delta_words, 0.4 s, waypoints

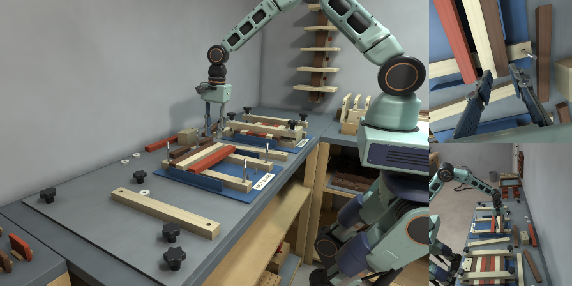R -3 289 986, -6 100 3, -88 -7 48, 35. Base. Camera 401, 0 32 95, 100 0 0

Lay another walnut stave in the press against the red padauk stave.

R left 3 away 144 tipaway 2 ccw 4 tipleft 4 B500500500
